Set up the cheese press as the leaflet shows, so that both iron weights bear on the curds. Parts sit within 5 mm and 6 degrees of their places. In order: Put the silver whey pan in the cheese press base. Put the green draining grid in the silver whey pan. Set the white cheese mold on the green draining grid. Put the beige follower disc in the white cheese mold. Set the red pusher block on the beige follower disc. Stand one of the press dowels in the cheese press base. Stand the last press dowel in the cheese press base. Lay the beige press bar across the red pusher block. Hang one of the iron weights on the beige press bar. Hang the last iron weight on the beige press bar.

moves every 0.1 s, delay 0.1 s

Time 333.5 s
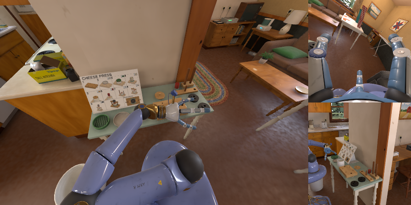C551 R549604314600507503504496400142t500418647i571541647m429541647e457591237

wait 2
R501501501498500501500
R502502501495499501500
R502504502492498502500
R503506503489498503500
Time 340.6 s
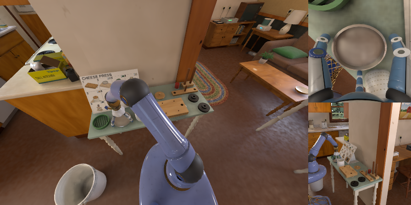C551 R439680349501600501570499571142t500418647i571541647m429541647e484564306

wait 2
Rt500503500i498499500m502499500
Rt500505500i496498500m504498500
Rt500505500i496498500m504498500
Rt500504500i496498500m504498500
Rt500503500i496498500m504498500
Rt500503500i496498500m504498500
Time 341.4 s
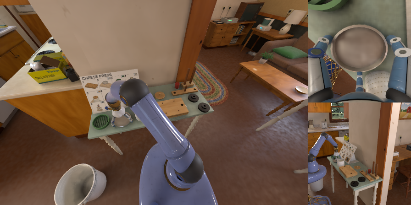C551 R439680349501600501570499571135t500425647i565538647m435538647e484565307

Rt500498500i497498500m499500500
Rt500502501i496498501m504497501
Rt500509502i488493503m513492503
Rt500517503i479488503m523487503
R500499500t500517503i478487503m523487503
R500494500i478487503
R500487500
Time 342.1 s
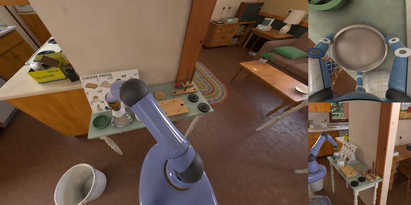C551 R439679349501600501570499571130t500426647i562536647m437536647e485564306

R500476500
R501465500
R503455500
R508451501500501500500
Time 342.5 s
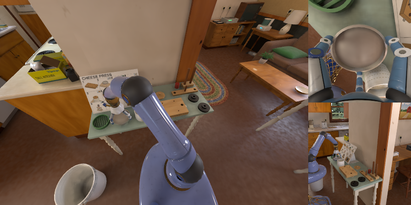C551 R439668349500600501570499572130t500426647i562536647m437536647e487560304

R522459506499504500500
R538471511499506499500
R548483513500508499500
R551490513500508500500
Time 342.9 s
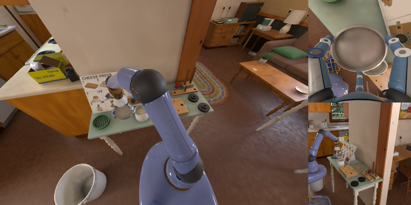C551 R453652353501600501575499566130t500426647i562536647m437536647e499550298

R553495514500509500500
R553497515500509499500
R552499514500509499500
R552500514499508499500
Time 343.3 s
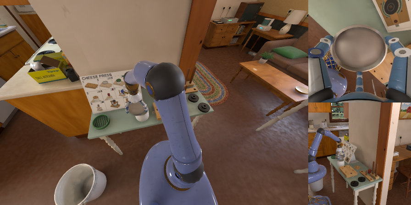C551 R475651359500600501583499556130t500426647i562536647m437536647e509545297

R553500515500508499500
R553500514500509499500
R552501513500509499500
R552503514500508500500
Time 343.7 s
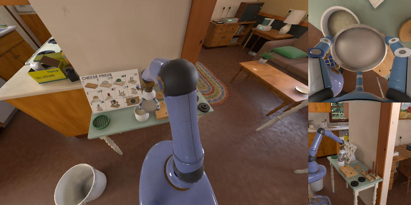C551 R495651364501600500589499546130t500426647i562536647m437536647e514544298

R552506514500508500500
R551509514500508499500
R549514514500508499500
R546520512500508499500
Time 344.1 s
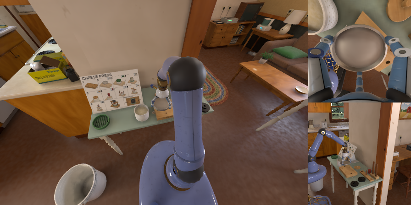C551 R519656371501600500594499534130t500426647i562536647m437536647e521546304

R540522510501507499500
R531522508501505500500
R521517505501503500500
R512511503
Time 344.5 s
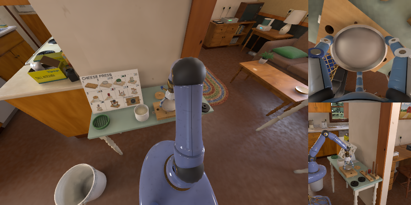C551 R533664374501600500596499526130t500426647i562536647m437536647e524549310

R504505501500501499500
hold
hold
hold
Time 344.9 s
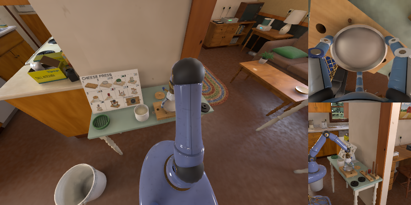C551 R534667374501600500597499525130t500426647i562536647m437536647e525551313

R499501500501500501500
R498503500
R499503500
R500504499
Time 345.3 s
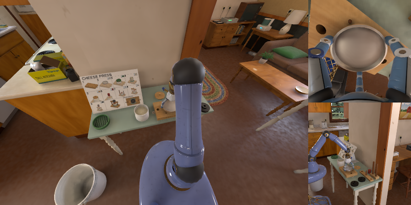C551 R534668375500600501597499525130t500426647i562536647m437536647e525551313

R500504499i479489502m523487503
R500505500
R500504500
R500502500
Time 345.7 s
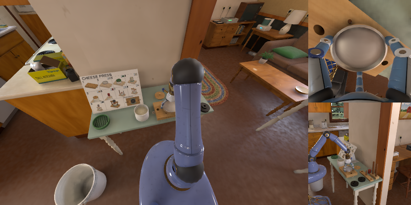C551 R534670374500600501597499525130t500426647i562536647m437536647e525552314

R500502500
R500503500
R500502500
hold
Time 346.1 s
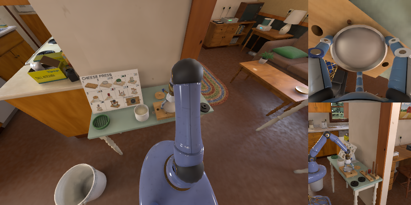C551 R534671374500600501597499525130t500426647i562536647m437536647e525552315

hold
Rt500508502i489494502m512494503
R500500500500500500500t500499500i500500501m500500501
Ri501500500m499500500
Rt500499500i501501500m499500500
Rt500498500i501501500m499501500
Rt500498500i502501500m498501500
Rt500495500i505503500m496503500
Rt500497500
Ri503502500
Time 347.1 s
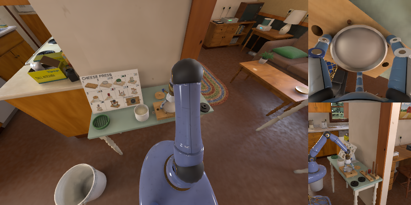C551 R534671375500600501597499525142t500419647i569540647m430541647e525552315

Ri501500500
R500496500
R500490500
R496479498500499500500
R488468497500497500500
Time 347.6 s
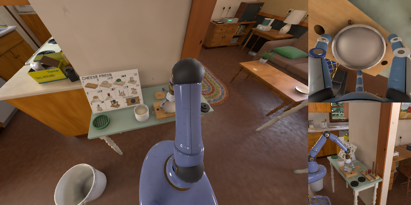C551 R533666374500600501597500526142t500419647i570540647m430541647e525550312

R476465494500495500500
R463471492500493500500
R454478490500491501500
R450483488502490502500
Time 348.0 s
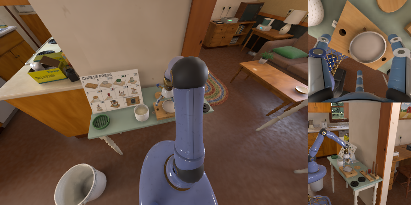C551 R519654371500600502594500535142t500419647i570540647m430541647e522545303

R450488487504490503500
R449491487506490504500
R449495488508490505500
R448497488510490506500
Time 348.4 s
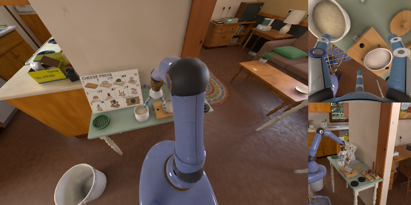C551 R500650367496600509588500547142t500419647i570540647m430541647e519542296

R448498487509490505500
R448499486508490504500
R448500487506490502500
R448500488504489500500
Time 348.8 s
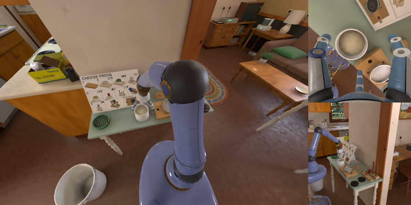C551 R474650361487597521579497561142t500419647i570540647m430541647e514541290

R448500488501489498500
R447499488498490497500
R447500488496490495500
R447501489494490494500
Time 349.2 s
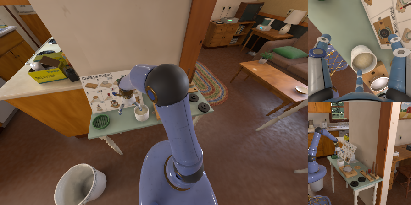C551 R455649357489598518570495571142t500419647i570540647m430541647e507543292

R447504489492490494500
R448507489493490494500
R450512489494490495500
R451516489495490496500
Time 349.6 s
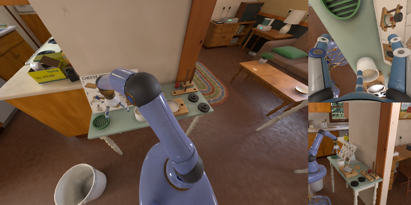C551 R433652352497600507558496581142t500419647i570540647m430541647e492553298

R452521489496490498500
R453524489498491499500
R455525490499491499500
R458526491499492500500
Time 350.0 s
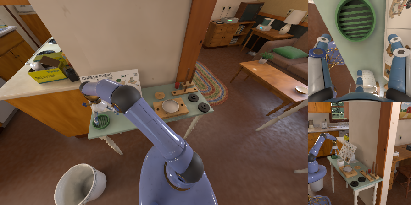C551 R412661347501600501546499589142t500419647i570540647m430541647e477569303

R467523493500494501500
R477516495500495501500
R487509497
hold
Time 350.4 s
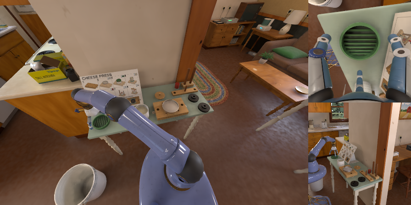C551 R399670344502600500538500593142t500419647i570540647m430541647e466586304

hold
hold
hold
R500504501t500502500i499499500m502498500
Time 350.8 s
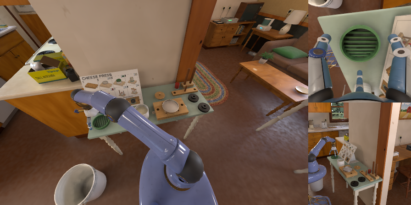C551 R399670344501600500538500593142t500419647i570540647m430541647e466586304

R500510502i497498501m504498501
R500515502t500508502i490494503m511494503
R500516501t500501500i499500500m501500500
R500514500t500505501i493496502m507496502
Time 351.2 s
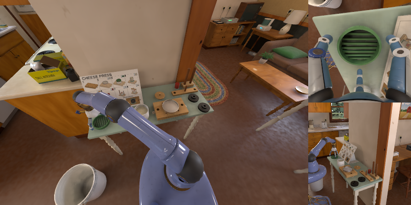C551 R399675345501600500538500593132t500425648i563537649m437537649e465589305

R500510500t500497499i504502498m495502498
Rt500498499
hold
R500500500
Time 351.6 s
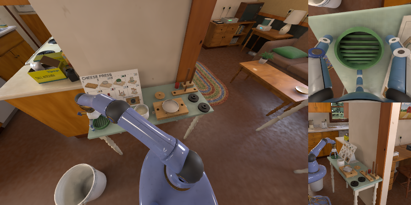C551 R399678345501600500538500593137t500423647i566538648m434538647e465590305

Ri501501499
Rt500505500i499499500m502499500
Rt500506500i496498500m504498500
Ri496498500
Rt500502500i496498500m504498500
Rt500501500i497498500m504498500
Rt500501500i497498500
Rt500502500i497498500m503498500
Rt500503500i497498500m503498500
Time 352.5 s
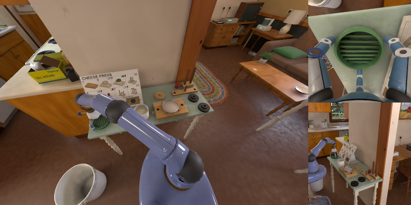C551 R399678345501600500538500593124t500429647i560535647m440535647e465590305

Rt500503500i497498500m503498500
Rt500499500i499500500m501500500
Rt500506501i491495501m509495501
Rt500513502i483490502m518490502
R501499500t500518501i478487501m523487501
R501494500
R502487501
R508477502m521487501
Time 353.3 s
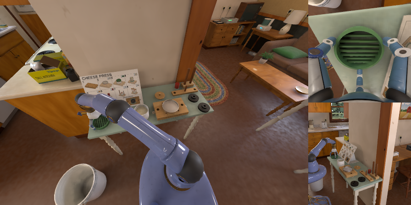C551 R399677345501600500538500593118t500432647i558533647m443534647e465589305

R517470504
R531469507500499500500
R542471510
R547473511500499500500
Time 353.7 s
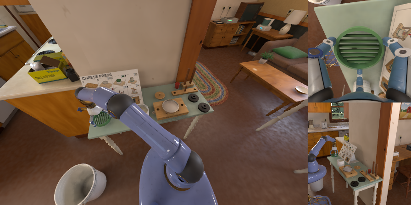C551 R406667347500600500537500593118t500432647i558533647m443533647e472578305

R548475511e535464501
R550478511500499499500
R552482511
R553485512499499499500
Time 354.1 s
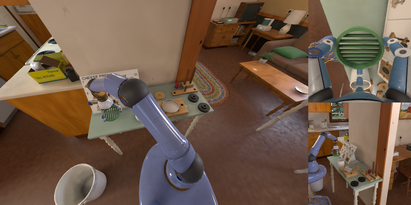C551 R426656351500600501536499593118t500432647i558533647m443533647e486561304

R553489512499498499500
R554492513
R554494513
R554496513500499499500
